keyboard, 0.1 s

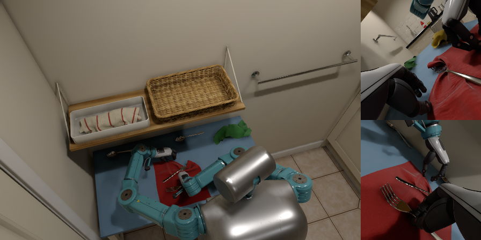R -30 1369 619, 0 100 0, -27 0 96, 2, tips 16 37 124, 21 54 126, 4 55 125. L -101 1365 776, 29 95 10, -90 31 -32, 20, tips 15 -29 125, 21 -64 125, 4 -64 125. Base. Camera 1386, -3 79 61, 100 3 0

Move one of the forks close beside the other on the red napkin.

R> x2 L> z4
